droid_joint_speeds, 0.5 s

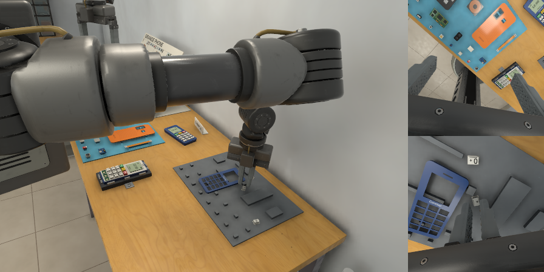R joints 94 27 -118 90 -64 4 -56, 552 -237 887, -1 1 -100, 50 -87 -1, 13. L joints 142 40 -117 134 -70 34 -157, 381 264 1173, 0 0 -100, 39 -92 0, 110. Torso joints 774. Base. Camera 48 -606 1384, 58 64 -51, 76 -65 5

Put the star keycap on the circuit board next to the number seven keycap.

[-0.02, -0.02, -0.07, -0.02, 0.08, -0.03, 0.02, 0.89, 0.00, 0.00, 0.00, 0.00, 0.00, 0.00, 0.00, 0.00, -0.001, 0.000, 0.000, 0.000]
